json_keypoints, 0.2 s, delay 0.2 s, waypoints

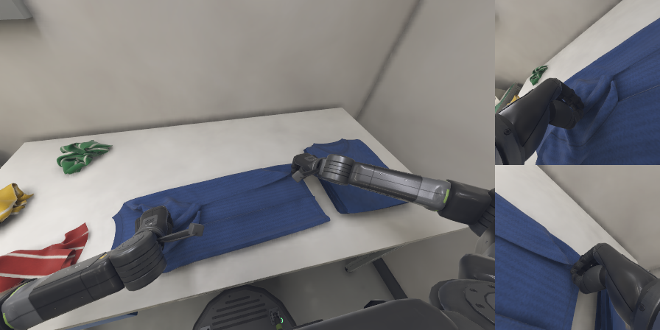R 480 -296 828, 15 1 -99, 99 7 15, 0, tips 14 41 122, 22 52 125, 3 56 126, -14 61 123, -30 61 111. L 354 161 844, 16 4 -99, -96 -22 -16, 0, tips 14 -40 122, 21 -54 126, 4 -56 126, -13 -58 122, -30 -61 110. Base. Head -12 45. Camera 97 -18 1364, 65 -15 -74, -21 -98 1
{"right": {"points": [461.5, -297.4, 946.2, 469.8, -296.9, 826.1, 489.5, -295.5, 829.1], "thumb": [13.9, 41.2, 121.9], "index": [21.6, 51.8, 125.4], "middle": [3.1, 55.6, 125.6], "ring": [-13.7, 60.7, 123.5], "little": [-29.9, 60.9, 110.8]}, "left": {"points": [335.0, 156.0, 962.1, 344.3, 158.5, 842.1, 363.6, 162.8, 845.3], "thumb": [14.4, -40.4, 121.8], "index": [21.3, -54.3, 125.5], "middle": [3.8, -55.6, 125.5], "ring": [-13.1, -57.6, 122.3], "little": [-29.8, -61.4, 110.5]}, "base": [0.0, 0.0, 0.000], "head": [-0.208, 0.785]}

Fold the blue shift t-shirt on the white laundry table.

{"right": {"points": [461.6, -297.4, 946.5, 449.6, -298.0, 823.0, 511.3, -293.7, 832.9], "thumb": [15.1, 17.8, 124.2], "index": [20.6, 75.1, 125.1], "middle": [4.0, 75.3, 125.1], "ring": [-12.8, 75.9, 121.6], "little": [-27.7, 77.7, 108.9]}, "left": {"points": [335.2, 155.2, 962.6, 323.8, 153.1, 839.1, 384.5, 166.7, 849.3], "thumb": [14.9, -18.3, 124.1], "index": [21.0, -76.1, 125.5], "middle": [4.3, -76.8, 125.7], "ring": [-12.0, -75.4, 121.1], "little": [-27.0, -77.7, 108.9]}, "base": [0.2, 0.1, 0.000], "head": [-0.209, 0.795]}
